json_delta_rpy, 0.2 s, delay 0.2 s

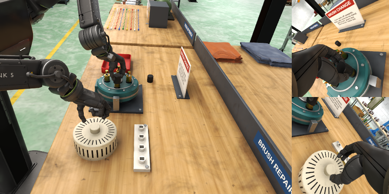R 506 -174 999, 0 0 -100, 82 58 0, 46, tips 12 10 104, 20 68 105, 6 69 105, -9 33 56, -18 32 50. L 506 68 1015, 0 0 -100, -46 -89 0, 23, tips 12 -21 104, 20 -56 105, 5 -56 104, -8 -34 50, -18 -34 45. Base. Camera 732 -655 1435, -12 82 -56, 98 19 7

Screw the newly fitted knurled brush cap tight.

{"left": {"position": {"x": 0.3, "y": 0.3, "z": -0.3}, "rotation": {"roll": -0.3, "pitch": -0.1, "yaw": -23.9}, "grip": 0.10, "thumb": {"thumb_x": -0.6, "thumb_y": 3.1, "thumb_z": 1.0}, "index": {"index_x": -0.2, "index_y": -1.2, "index_z": 1.0}, "middle": {"middle_x": 0.0, "middle_y": -1.0, "middle_z": 0.0}}}
